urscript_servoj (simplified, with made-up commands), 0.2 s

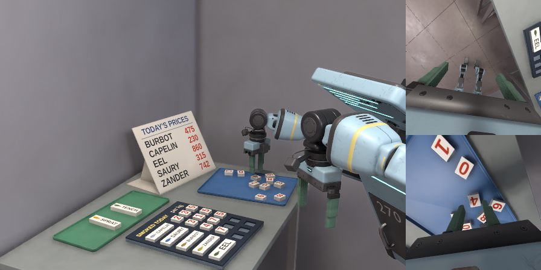R joints -39 61 81 93 80 -102 -142, 200 -718 53, 1 1 -100, -91 -42 -1, 40. L joints 145 23 -89 101 -63 96 -100, 428 62 249, 0 0 -100, 0 -100 0, 110. Torso joints 392. Base. Camera 1025 956 741, -32 -90 -28, -94 33 0
right: servoj([-0.6751, 1.0582, 1.4119, 1.6190, 1.3916, -1.7731, -2.4740])
right: rq_move(162)
left: servoj([2.5371, 0.4072, -1.5502, 1.7703, -1.0972, 1.6830, -1.7457])
left: rq_move(0)
set_torso([0.392])
set_base([0.000, 0.000, 0.0000])

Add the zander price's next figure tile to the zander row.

right: servoj([-0.6752, 1.0577, 1.4080, 1.6079, 1.3850, -1.7665, -2.4862])
set_base([0.000, 0.000, 0.0001])
